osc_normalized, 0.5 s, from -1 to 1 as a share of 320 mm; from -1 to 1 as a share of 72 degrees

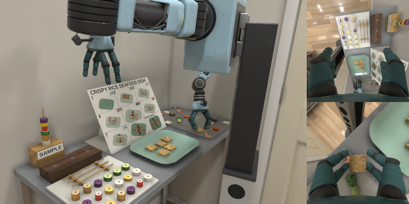R 119 -296 60, -23 35 -91, 84 54 0, 39, tips 19 -28 131, 19 28 131, -19 29 131, -19 -29 131. L 341 239 391, 0 0 -100, 93 -36 0, 112, tips 19 66 131, 19 -66 131, -19 -66 131, -19 66 131. Base. Camera -134 899 560, 38 -87 -30, -91 -41 4

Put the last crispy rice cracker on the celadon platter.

[0.163, 0.368, -0.020, 0.001, 0.006, -0.469, 0.29, 0.000, 0.000, 0.000, 0.000, 0.000, 0.000, 0.000, -0.004, 0.000, 0.000, 0.003, 0.000, 0.000, 0.001, 0.000, 0.000, 0.000, 0.000, -1.00, 0.000, 0.000, 0.000, 0.000, 0.000, 0.000, 0.000, 0.000, 0.000, 0.000, 0.000, 0.000, 0.000, 0.000, 0.000]
